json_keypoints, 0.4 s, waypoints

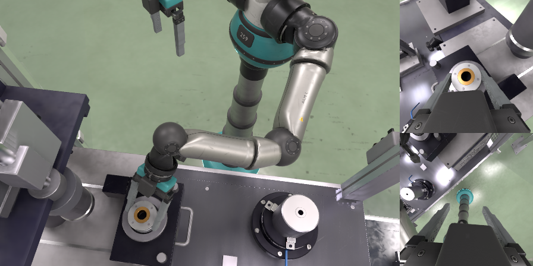R 339 -2 635, 0 0 -100, 0 -100 0, 80. L 608 241 423, 57 20 -80, 32 -95 0, 69. Camera 592 442 1150, -28 -36 -89, -79 61 0
{"right": {"points": [339.3, -2.5, 755.4, 339.4, 47.6, 635.5, 339.4, -52.4, 635.3]}, "left": {"points": [539.6, 217.3, 518.3, 622.7, 198.9, 422.7, 593.9, 283.4, 423.1]}}

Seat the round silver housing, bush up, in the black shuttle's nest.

{"right": {"points": [338.9, -2.7, 755.5, 339.0, 47.4, 635.6, 339.0, -52.6, 635.4]}, "left": {"points": [539.0, 217.3, 508.8, 620.7, 203.6, 413.3, 595.0, 278.8, 413.6]}}
